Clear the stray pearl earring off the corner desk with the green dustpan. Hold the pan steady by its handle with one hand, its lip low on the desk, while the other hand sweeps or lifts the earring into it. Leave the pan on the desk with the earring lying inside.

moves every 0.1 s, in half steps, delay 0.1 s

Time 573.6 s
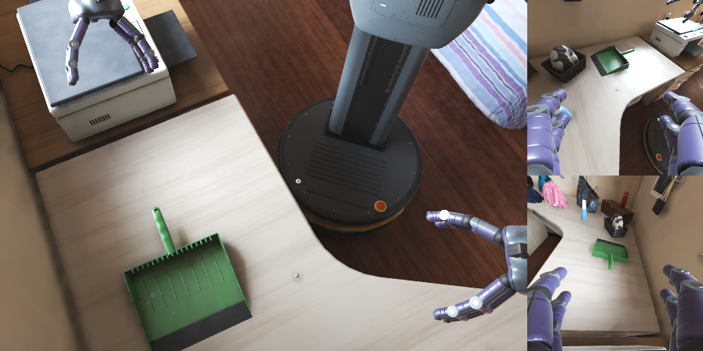C564 R418699411523553418415470457151t522413676i522587676m478587676r478413676e487714514 L584700300423564509507494600151t522588676i522412676m478412676r478588676e687704375

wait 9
Rt500501500i500499500m500499500r500501500 L500500500t500499500i500501500m500501500r500499500
R500500496t500502501i500496501m500496501r500504501 L497502501t500497501i500504502m500504502r500496502
R502502489501502503500t500509503i500487504m500487504r500513504 L492504502500498500500t500491503i500514504m500514504r500486504
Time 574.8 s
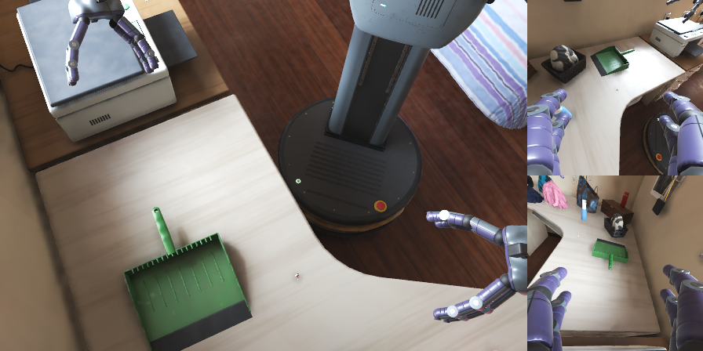C564 R418699411523553418415470457151t522413676i522587676m478587676r478413676e487714513 L584700300423564509507494600151t522587676i522413676m478413676r478587676e687704375

R501506479504504505500t500504500i500497500m500497500r500503500 L483510504500496500500t500495500i500505500m500505500r500495500
R504510472506504506500t500507502i500490503m500490503r500510503 L477514507500494500500i500501498m500501498r500499498
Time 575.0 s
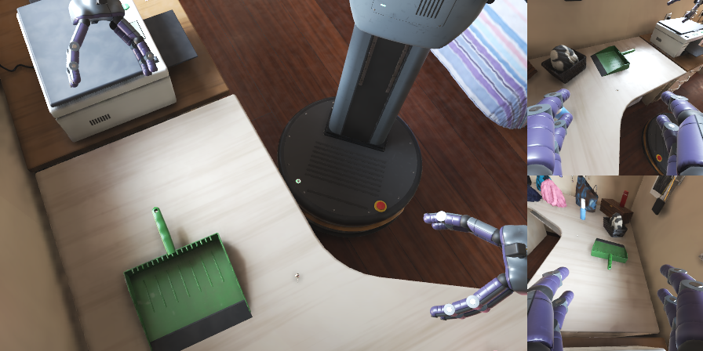C564 R418700409522553418415469457144t522418678i522580678m478580678r478420678e487714513 L583700301423564508506494600143t522582678i522420678m478420678r478580678e686704375

R505512463505504508500t500498498i500504498m500504498r500496498 L469518508499494497500i500498497m500498497r500502497
R506514457505504510500t500501499i500500498m500500498r500500498 L463522510499492497500t500499499i500501499m500501499r500499499
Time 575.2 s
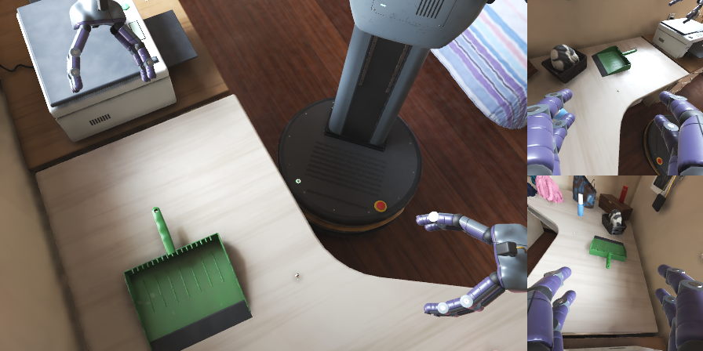C564 R418701407520555419415469458141t522419677i522579678m478579678r478421678e486713513 L581702301423564507504494600141t522581677i522421677m478421677r478579677e686705375

R507514452507506512500 L457522508498490499500t500497500i500504500m500504500r500496500
R511516450507508512500t500504499i500496498m500496498r500504498 L456526510498490499500t500495500i500505500m500505500r500495500
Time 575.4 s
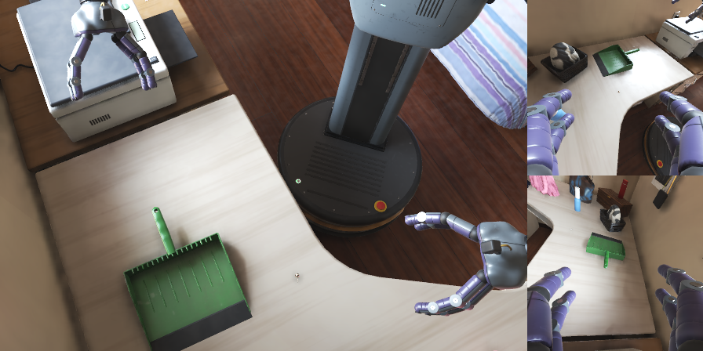C564 R419702402517558420416466458141t522419677i522580678m478580678r478420678e485713513 L577704302424565505502494600142t522581676i522420676m478420676r478580676e685706376

R512518448507508512500t500505499 L455526511498490499500t500495500i500505500m500505500r500495500
R514520448507506512500i500496500m500496500r500504500 L455528511501490498500t500493500i500504500m500504500r500496500
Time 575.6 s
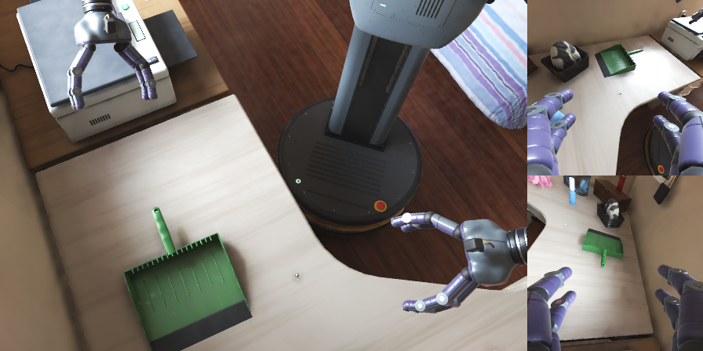C564 R420704396512560421416464459138t522421676i522578676m478578676r478422676e484712513 L572707303424565502498495600136t522578676i522423676m478423676r478577676e684707376

R514522448507506512500t500503500i500495500m500495500r500505500 L452530512501490498500t500498500i500504500m500504500r500496500
R516522449507508512500t500506500i500495500m500495500r500505500 L453528510498490499500t500495500i500504500m500504500r500496500e481518504
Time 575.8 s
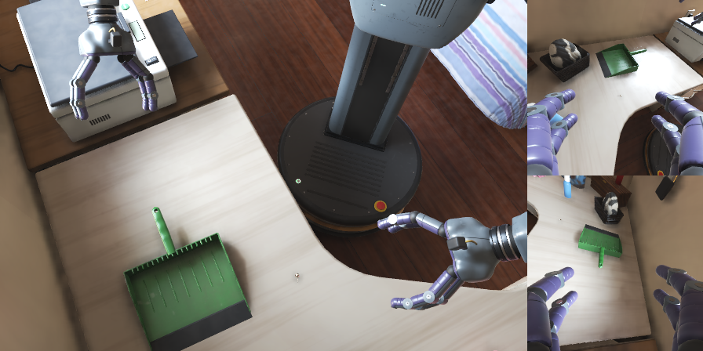C564 R421707391508563423417462460132t522424676i522575676m478575676r478425676e483711513 L567710304425566499494495600129t522574676i522426676m478426676r478574676e683709376

R518522450507508512500t500503500i500495500m500495500r500505500 L456530510498490499500t500494500i500505500m500505500r500496500e481518504
R521522449508508514500t500506500i500495500m500495500r500505500e482482503 L456530510499490497500i500505500m500505500r500495500e482514503
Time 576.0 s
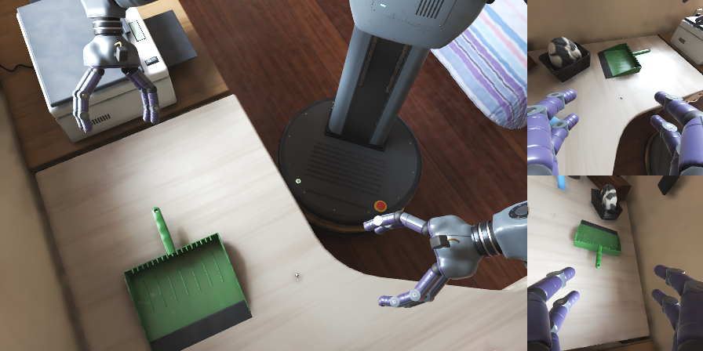C564 R423710383502566425417459461125t522428676i522572676m478572676r478428676e481710513 L560714305425566495489495599124t522572676i522429676m478429676r478571676e681710377

R522524450508506514500t500502500i500495500m500495500r500505500 L455530511499490497500t500494500i500505500m500505500r500495500e482512503
R523526453507506512500t500506500i500495500m500495500r500505500 L456530510498490499500i500505500m500505500r500495500e482514503
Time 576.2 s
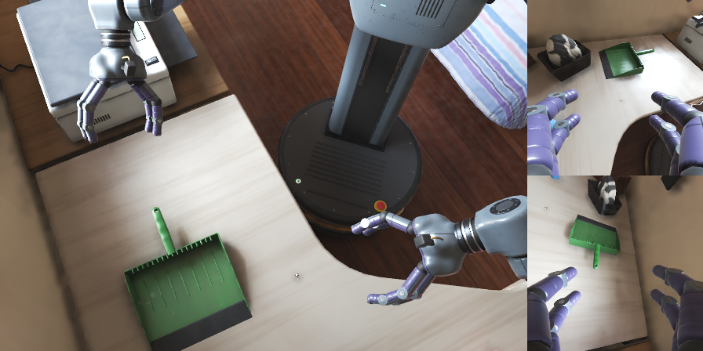C564 R424712379498568427418457462122t522429676i522570676m478570676r478430676e479708513 L556717306426567493486495599118t522568676i522431676m478431676r478570676e679712377

R522528455507508512500t500502500i500495500m500495500r500505500 L456532510498490499500t500494500i500505500m500505500r500495500e482514503
R523526453507508512500t500506500i500494500m500494500r500505500 L456532510499490497500t500496500i500505500m500505500r500495500e479514503
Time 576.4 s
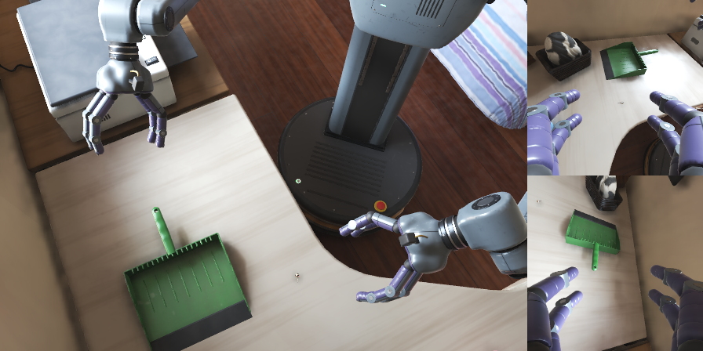C564 R427716373492571430420454462114t522433676i522566676m478566676r478434676e476706512 L550721307427567489482496598111t522564676i522434676m478434676r478566676e676713377

R526526455507506512500t500502500i500494500m500494500r500505500 L458532511499490497500t500494500i500505500m500505500r500495500
R526530455506506513500t500506500i500494500m500494500r500505500 L459536509498488499500t500497500i500505500m500505500r500495500
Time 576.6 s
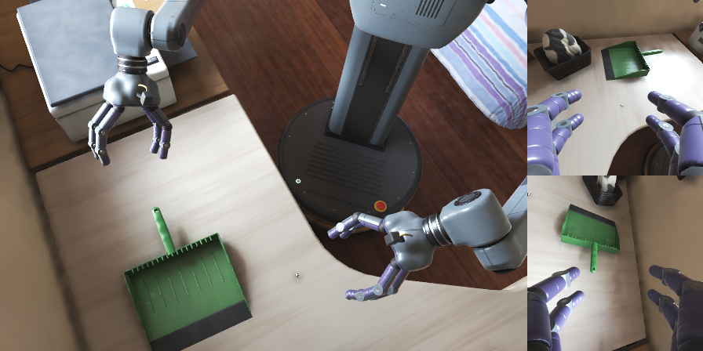C564 R429718369488572431420452463111t522434676i522564676m478564676r478436676e473704510 L547724308428568487479496598106t522562676i522436676m478436676r478564676e674715377

R527532458506506513500i500495500m500495500r500506500 L459536509498490499500t500494500i500505500m500505500r500495500
R527532461507506512500t500507500i500494500m500494500r500506500 L459536509499490497500t500493500i500505500m500505500r500495500
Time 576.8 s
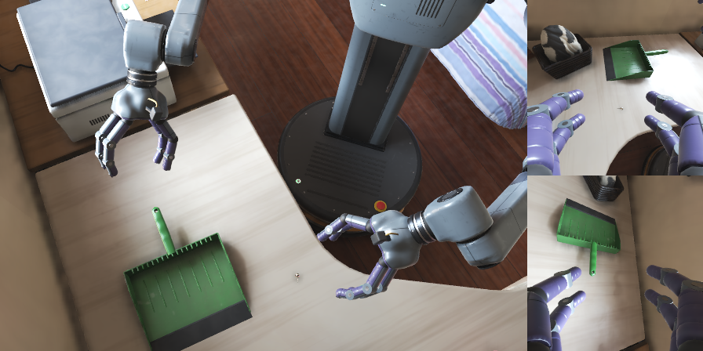C564 R432722363482573434422448464103t522438676i522559676m478559676r478440676e470702508 L541729309429569483474497596099t522559676i522440676m478440676r478560676e671716378

R527534461507508512500t500502500r500506500 L462536507499490497500i500505500m500505500r500495500
R528536463507508512500t500506500i500494500m500494500r500505500 L464540508499490497500t500494500i500505500m500505500r500495500
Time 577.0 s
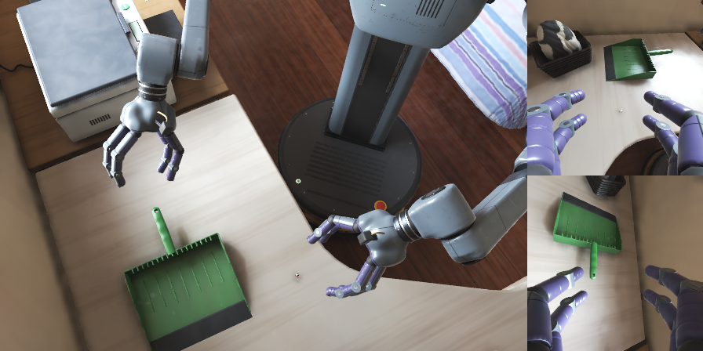C564 R434725360479574436423447464098t522440676i522557676m478557676r478442676e467701505 L537732310430569481471497596094t522555676i522442676m478442676r478558676e669718378

R529538466507506512500t500499500 L464542508498490499500t500496500i500505500m500505500r500495500
R528540468507506512500t500508500i500486499m500486499r500514499 L465542506498490499500t500494500i500505500m500505500r500495500e472518511
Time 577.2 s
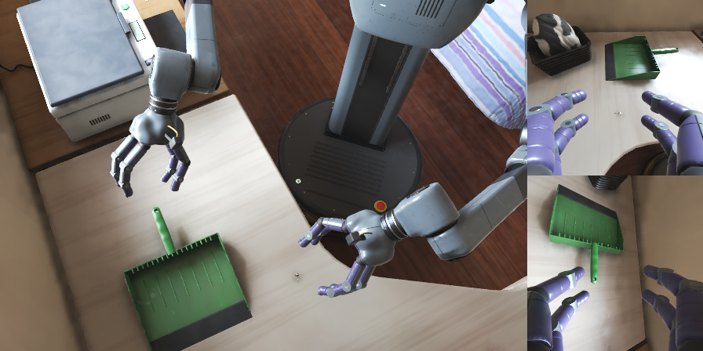C564 R437729355473575439425444465093t522442676i522554676m478554676r478446676e464699501 L533737311432570479467497594088t522552676i522445676m478445676r478555676e666719378

R525544471507506512500t500503500i500496500m500496500r500505500 L468544506499490497500i500505500m500505500r500495500e471518512
R524546473507504512500t500508500i500495500m500495500r500505500 L471544505499488497500t500495498i500505500m500505500r500495500
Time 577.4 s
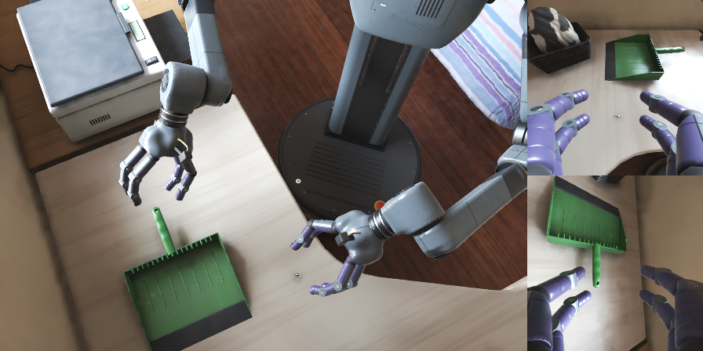C564 R441735351467575443427442465082t522446676i522547675m478547675r478452675e461698497 L528743312433570475463498593080t522548676i522448676m478448676r478552676e663721379

R523546479507504512500r500500501 L473544504498490499500t500496495i500505500m500505500r500495500
R521544485505506510500t500505500i500496500m500496500r500504500 L479544503498492499500t500495493i500505499m500505499r500491493
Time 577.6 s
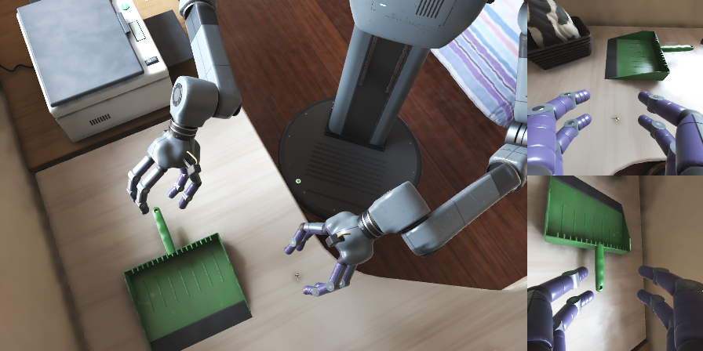C564 R443740348463576446429439464078t522449676i522546675m478546675r478453676e460699492 L525748312435571472459498591074t522545675i522451676m478451676r478549676e660722380

R518542490505506508500t500505500 L483540501499492497500t500496492i500505496m500505496r500495496
R514540492505504508500t500505500i500495500m500495500r500505500 L487538501499492497500t500495492i500508488m500508488r500494492
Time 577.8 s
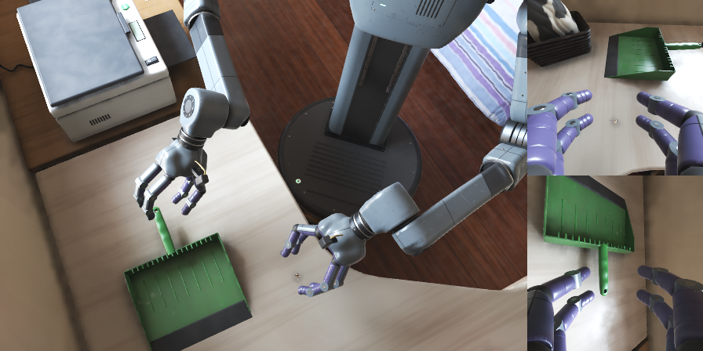C564 R444744347459575448430438465075t522451676i522545676m478545676r478454676e462703488 L524751312436571470457499590070t522543672i522453676m478453676r478546675e658723381

R508536495505502508500t500505500r500504500 L490532501500492500500t500496492i500505492m500505492r500496492
R506530499503502507500t500505500i500495500m500495500r500505500e505510489 L494528501500494500500t500497494i500504492m500504492r500496492
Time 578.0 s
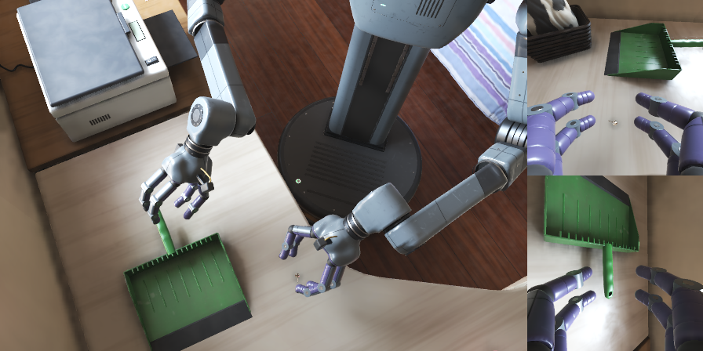C564 R446749346456575451432436464068t522455676i522542676m478542676r478458676e463706486 L522756312438572468454499589059t522539665i522460669m478460669r478541669e656724382

R503524502504502505500t500505500 L496522500498496499500i500504492m500504492r500496492
R501518503502502504500t500505500i500496500m500496500r500504500 L496516500i500504492m500504492r500496492
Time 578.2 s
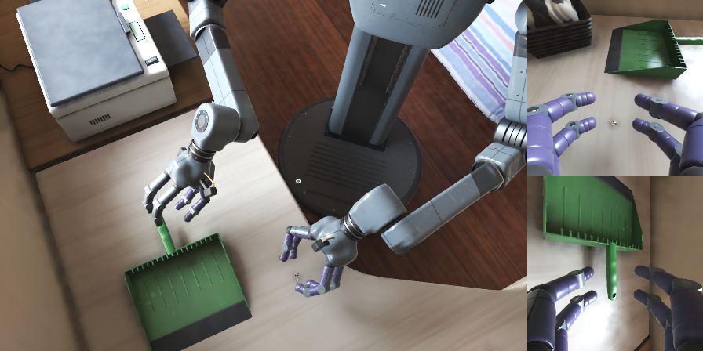C564 R446752346453574452433435464063t522458676i522540676m478540676r478460676e464707485 L521759312439572467452499588056t522537661i522462665m478462665r478538664e656725383

R501512503501502503500i500496500m500496500r500504500 L497510501500498500500t500499499i500504492m500504492r500496493
R501508503t500510498i500486497m500485497r500515497 L500506500t500498498i500502496m500502496
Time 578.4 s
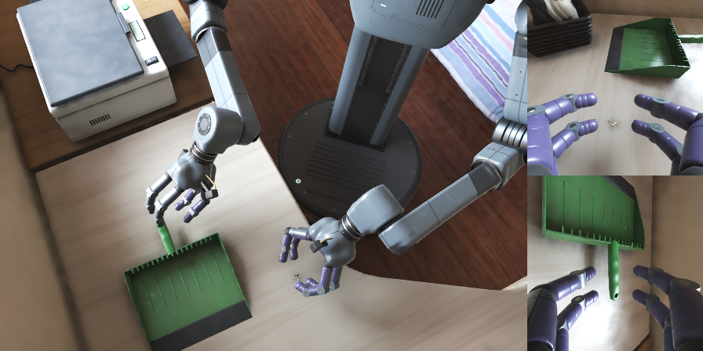C564 R446754346452574453433435464059t522460676i522538676m478538676r478462676e464708484 L521761312439572466451500587052t522536661i522465660m478465660r478535660e655726383

Rt500504499i500496499m500496499r500505499 L500504500t500497496
R500502500t500500501i500502501m500502501r500498501 Lt500497500i500503499m500503499r500497499
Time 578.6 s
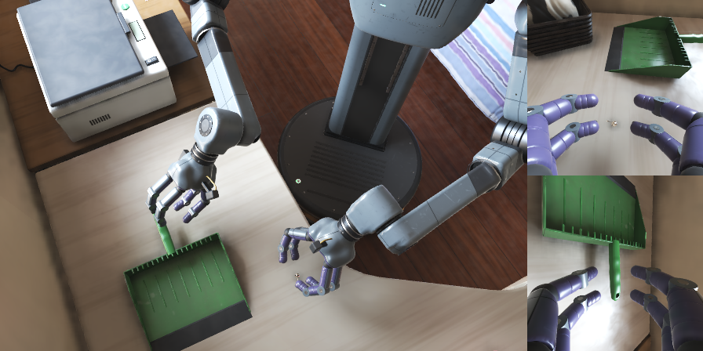C564 R446755347452574453434434464052t522463676i522535675m478534675r478466675e465708484 L521761312439572466451500587050t522536660i522467656m478467656r478533656e655726383

Rt500496501r500492502 Lt500497501i500507497m500507497r500493497
Lt500500498i500499500m500499500r500501500
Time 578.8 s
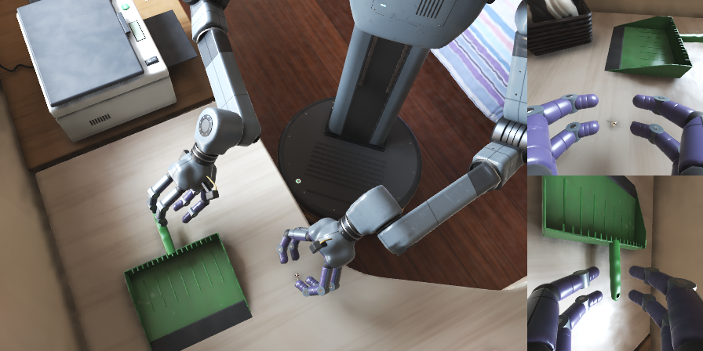C564 R446755347452574453434434464049t522465676i522534675m478533675r478467675e465709484 L521762312439572466451500587046t522533658i522468656m478468656r478532656e655726383

Rm500502500
Ri500501500 Lt500501497
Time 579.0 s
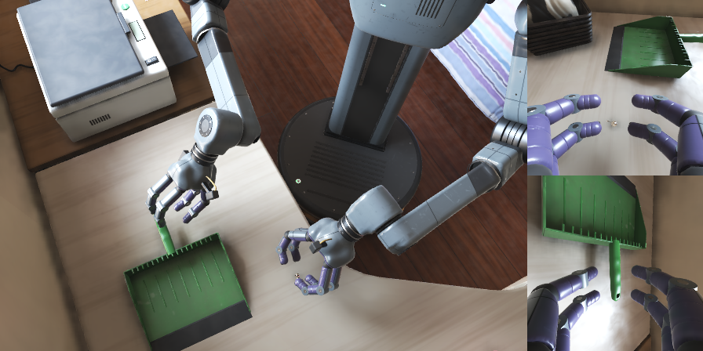C564 R446755347452574453434434464053t522464676i522536676m478536676r478464676e465709484 L521762312439572466451500587042t522532659i522471655m478471655r478529654e655726383

Rt500501500r500501500 Lt500498499i500501500m500501500r500499500
R498502499 L500502500t500498500i500504499m500504499r500496499
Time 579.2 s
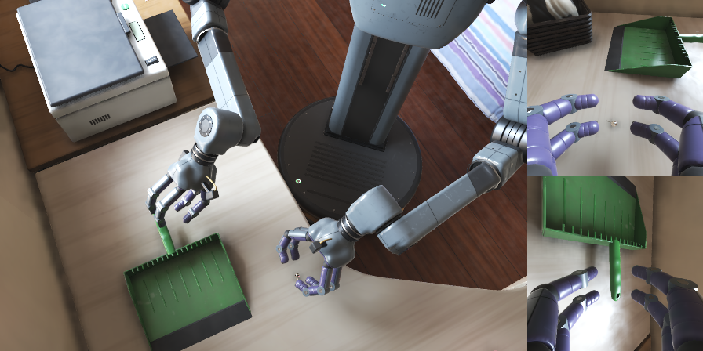C564 R446755347452574453434434464054t522463676i522536676m478536676r478463676e465709484 L521762312439572466451500587047t522533656i522467656m478467656r478533656e655726383

R496506495i500499500m500499500 L498506499t500498500i500503500m500503500r500497500e494504506
R494510491t500504499i500493499m500494499r500506499 L495512497t500499500i500501500m500501500r500500501
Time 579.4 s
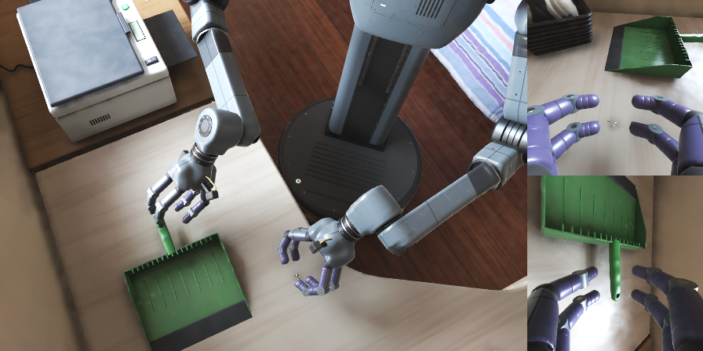C564 R446755346452574453434434464053t522464676i522537676m478536676r478464676e465709484 L521762312439572466451500587043t522532656i522469655m478469655r478531655e655726383

R492514490t500501500i500499500m500499500r500501500 L495518497t500497499i500503499m500503499r500498499
R489516488t500503499i500495499m500495499r500505499 L495520497t500496500i500505500m500505500r500496500
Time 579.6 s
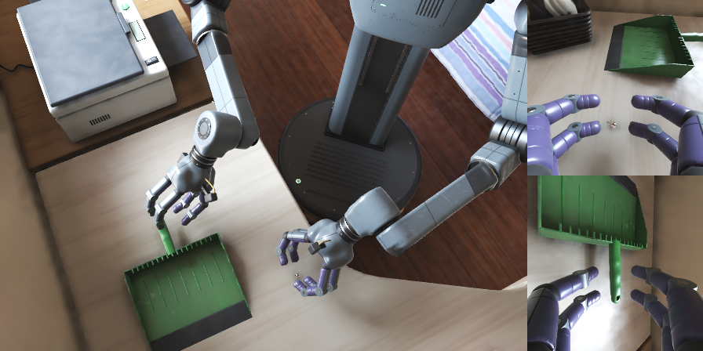C564 R445757345452574454434434464049t522466675i522534676m478534675r478466676e465709483 L520764311439572466451500587042t522531656i522470656m478470656r478530656e654726384

R489516488500500500500t500499500i500499500m500500501r500501500 L497522498t500496500r500495500
R488518490t500500501i500501500r500499500 L498522499t500496501i500504501m500504501r500496501
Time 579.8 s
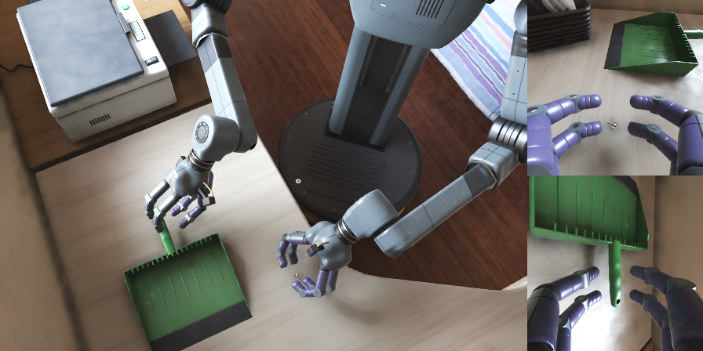C564 R444759344452574454434434464047t522466675i522533676m478533675r478468675e466710482 L519766311439572466451500587036t522528655i522473655m478473655r478528655e653727384

R488518490t500498501i500501501r500499501 L498522499500498500500i500504501m500504501r500496501
R490516489t500503500i500496499m500495499r500504499 L498520499t500497500r500496500
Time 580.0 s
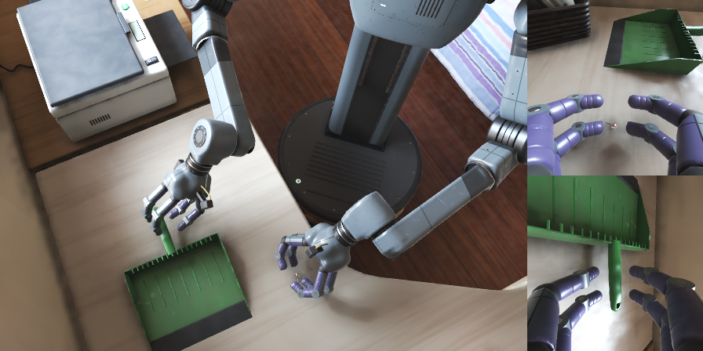C564 R442761343451574454434434464048t522466676i522533676m478533676r478467676e466711481 L519769311439572466451500587032t522526656i522475656m478475656r478526656e653727384

R492514490500500500500t500502500i500499500m500499500r500501500 L500518500t500497500r500497500
R493512493t500504499i500495499m500495499r500504499 L503516499t500500499i500502499m500502499
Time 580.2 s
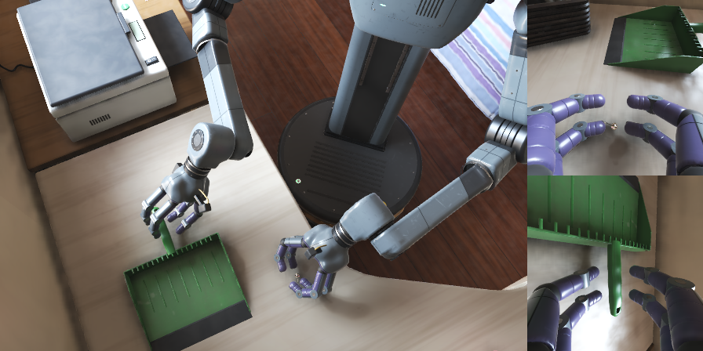C564 R441763342452574454434434464046t522467676i522531676m478531676r478469675e467712480 L519771311440572465450500587029t522525656i522477656m478477656r478523656e652727385

R493508493t500499500i500501500m500501500r500499500 L500512500t500499499i500505498m500505498r500496499
R495506497t500501500 L500508500t500500499i500502499m500502499r500499499
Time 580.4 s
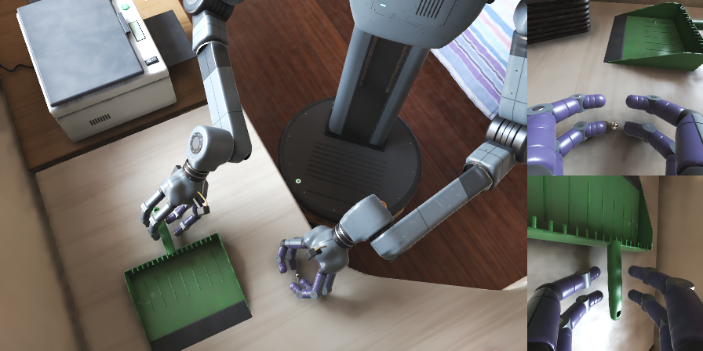C564 R441764341451574454434434464044t522468676i522531675m478531676r478469675e467712479 L519772311440572465450500587027t522524656i522477656m478477656r478523656e652727385

R497504498i500502501r500499501 L500504500t500498500i500504499m500504499r500496499
Li500498501m500498501r500501501
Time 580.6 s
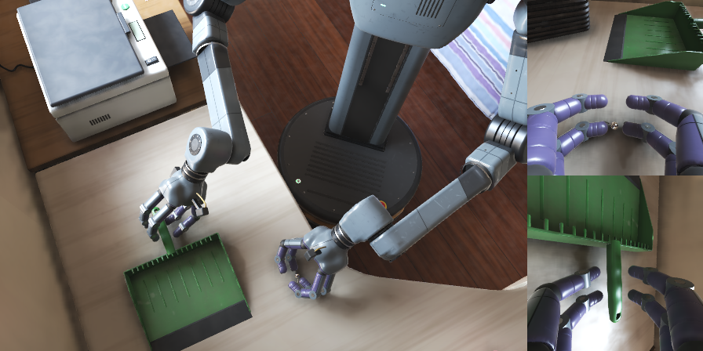C564 R440764341451574454434434464044t522468676i522531675m478531676r478469675e467712478 L519773310439572465450500587024t522524655i522480655m478480655r478521655e652727385

L502502501t500499501m500497501r500502501
Rt500504500i500496500m500496500r500504500 Lt500496500i500503501m500502501r500498501
Rt500511500i500487500m500489500r500512500 Lt500495500m500504501r500496501
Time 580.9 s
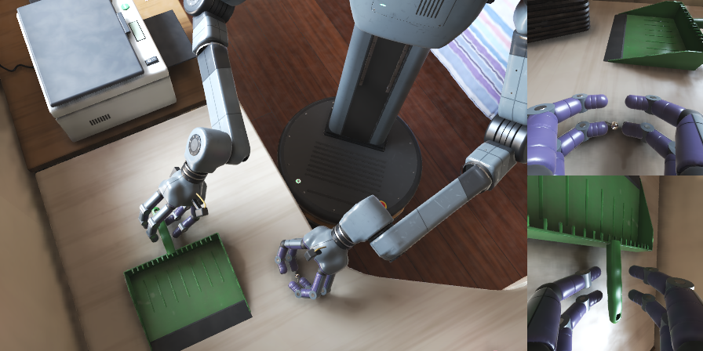C564 R440764340451574454434434464044t522469676i522532676m478531676r478469676e467713478 L519773311440572465450500587024t522522656i522479655m478480655r478520655e652727385

Rt500511500m500489500r500512500 Lt500495500i500505500m500504501
Rt500511500i500488500m500489500r500512500 Lt500496500i500505500m500504500r500495500
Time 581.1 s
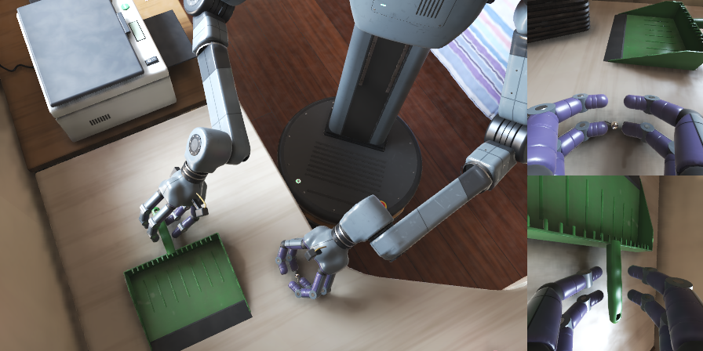C564 R440764340451574454434434464036t522473676i522528676m478528676r478472676e467713478 L519773311440572465450500587019t522520656i522482656m478481655r478519656e652727385

Rt500500499i500498499m500500499r500501499 Lt500497500i500505500m500505500r500495500
Rt500502498i500493496m500498498r500503497 Lt500497500i500505500r500495500
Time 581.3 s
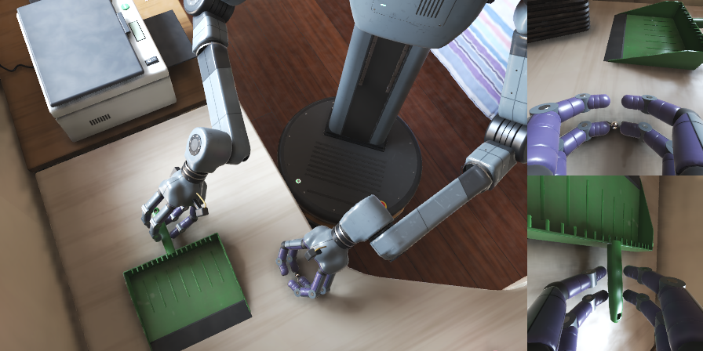C564 R440764340451574454434434464026t522478676i522523677m478521676r478480676e467713478 L519773311440572465450500587014t522517656i522484656m478483656r478517656e652727385

Rm500498498 Lt500497500i500505500m500504500r500495500
Rt500507499i500490497m500494499r500506498 Lt500496500i500505500m500504500r500495500
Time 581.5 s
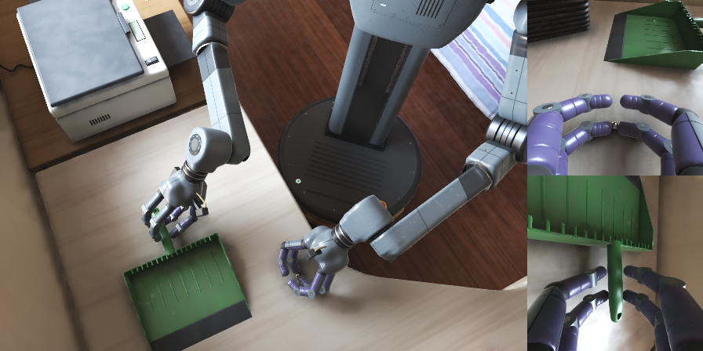C564 R440764340451574454434434464027t522477676i522523676m478521675r478480675e467712478 L519773311440572465450500587009t522515656i522487656m478486655r478514655e652727385

Rt500507499i500491498 Lt500496500i500505500m500499500r500501500
Lt500496500i500504500r500501500
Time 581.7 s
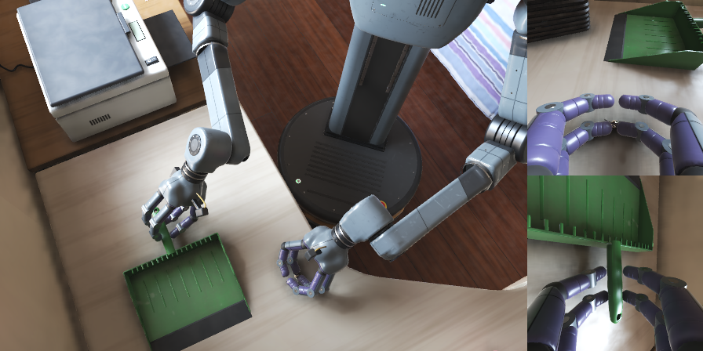C564 R440765340452574454434434464026t522477675i522522675m478519674r478481674e467713478 L519773311440572465450500587005t522514656i522489656m478487656r478512656e652727385

Rm500496499 Lt500496500i500503500
Lt500496500
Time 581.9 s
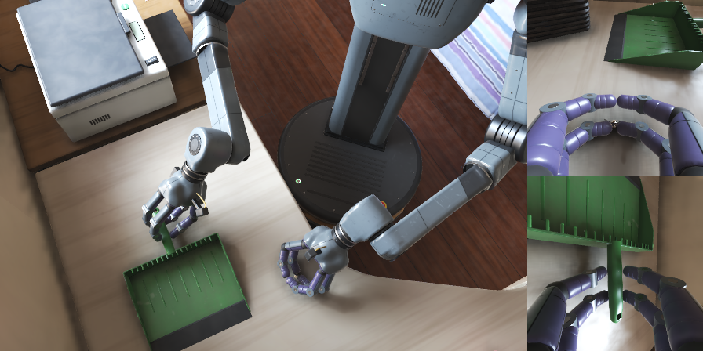C564 R440764340452574454433434464025t522479676i522523676m478518675r478481675e467712478 L519773311440572465450500587000t522511656i522493656m478487655r478512656e652727385

R500500500 Lt500500499i500501499
L500500500t500499498i500504497m500503499r500497499
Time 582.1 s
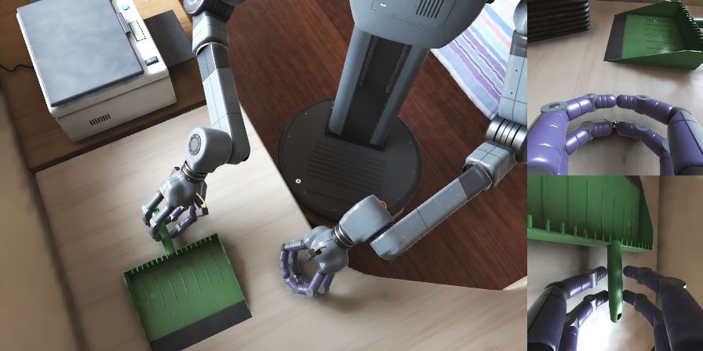C564 R440764340452574454433434464025t522479676i522523676m478518675r478481675e467712478 L519773311440572465450500587000t522509656i522493657m478486655r478512655e652727385

L500496500
L500488500t500498499i500504498
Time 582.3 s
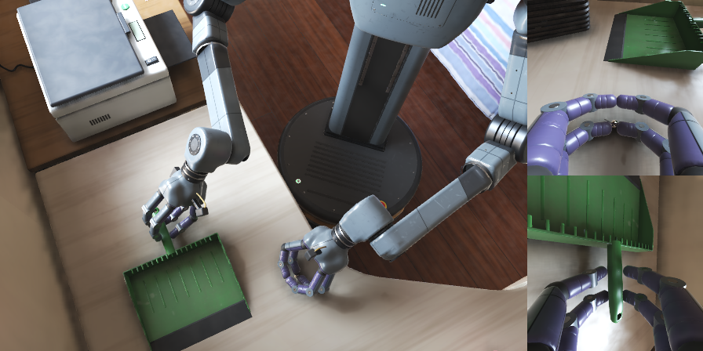C564 R440764340452574454434434464025t522479676i522523676m478518675r478481675e467712478 L519773311440572465450500587000t522510655i522493656m478487655r478512655e652727385

L500480500
L500472500e498500499
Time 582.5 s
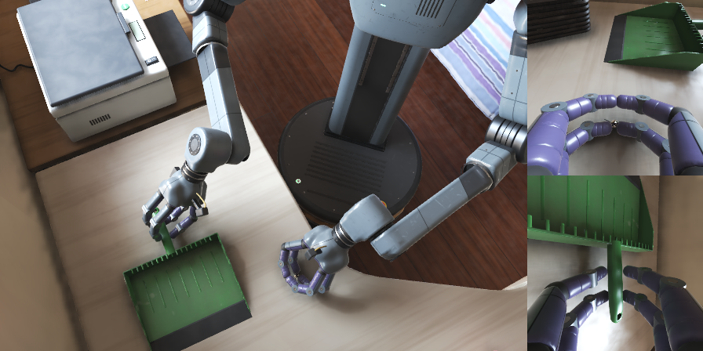C564 R440764340452574454434434464025t522479676i522523676m478518675r478481675e467712478 L519771311440572465450500587000t522509655i522494655m478487655r478512656e652727385

L500466500e497500498
L500464500
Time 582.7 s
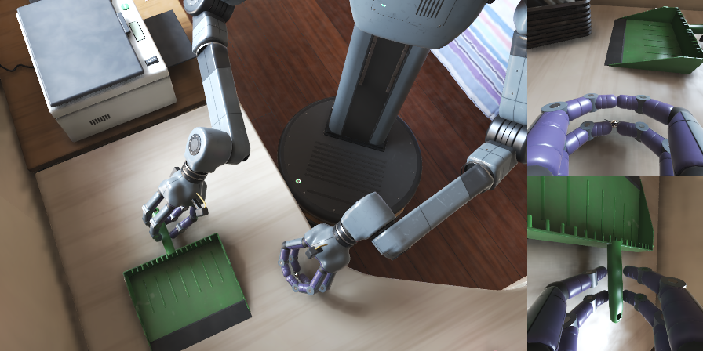C564 R440764340452574454434434464025t522479676i522523676m478518675r478481675e467712478 L519768311440572465450500587000t522509655i522494656m478487655r478512656e653727385

Rm500495498r500504499 L498468499
L500476500
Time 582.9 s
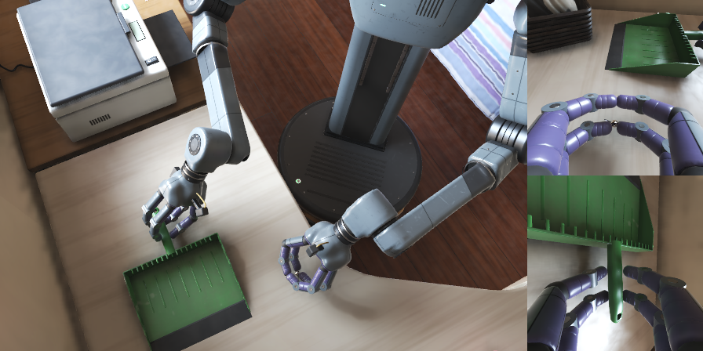C564 R440764340452574454434434464025t522479676i522523676m478518675r478481675e467713478 L519764311440572465450500587000t522510655i522494656m478487655r478512656e653727384

L500484500t500499499i500503499
L500492500
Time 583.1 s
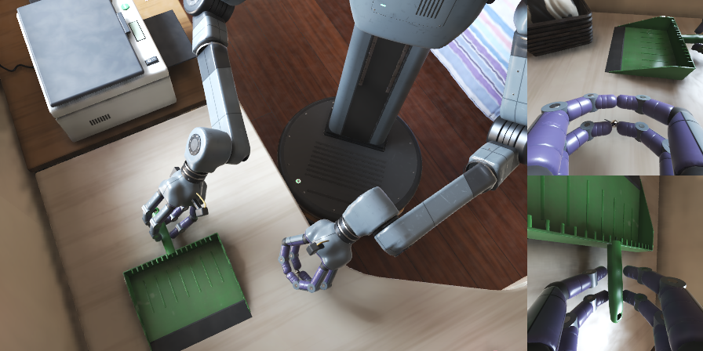C564 R440764340452574454434434464025t522479676i522523676m478518675r478481675e467713478 L519762311440572465450500587000t522510655i522494656m478487655r478512656e653726383

hold
hold
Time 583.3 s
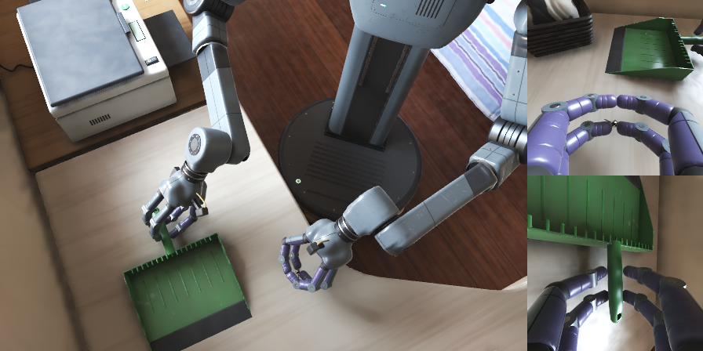C564 R440764340452574454434434464025t522479676i522523676m478518675r478481675e467713478 L519761311440572465450500587000t522510655i522494656m478487655r478512656e653726383

hold
L484496495i500502498
L465490492499500502500
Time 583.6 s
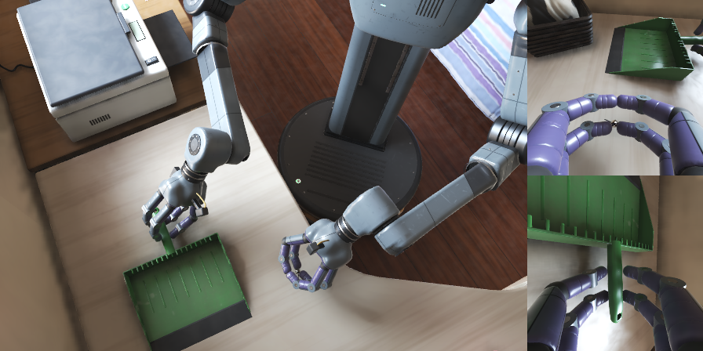C564 R440764340452574454434434464025t522479676i522523676m478518675r478481675e467712478 L519761311440572465450500587000t522510655i522494656m478487655r478512656e653726383

L439488487498498503500
L421490483495496504500i500502499e428496490
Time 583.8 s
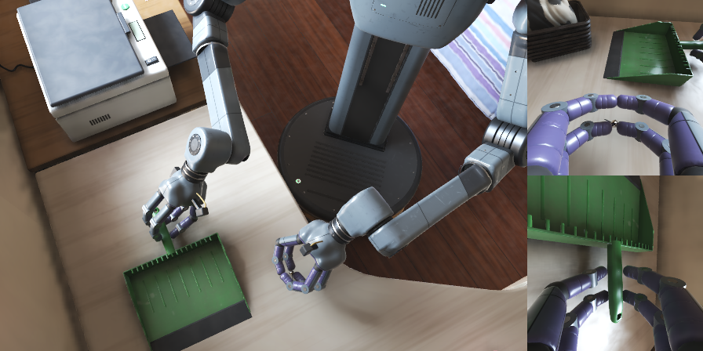C564 R440764340452574454434434464025t522479676i522523676m478518675r478481675e467712478 L515760310439571465450500587000t522510655i522494656m478487655r478512656e649726382

L407490479494496506500e415492491
L400492479496498507500e412486489
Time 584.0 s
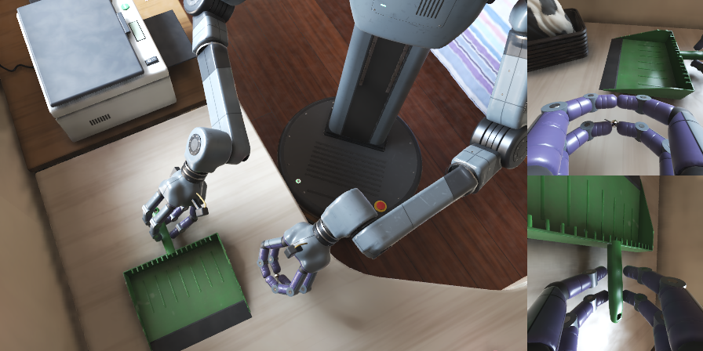C564 R440764340452574454434434464025t522479676i522523676m478518675r478481675e467712478 L504759307438569463449500586000t522510655i522494655m478487655r478512656e642725380

L400496479496498507500e410480488
L401500480496496507500e410474492
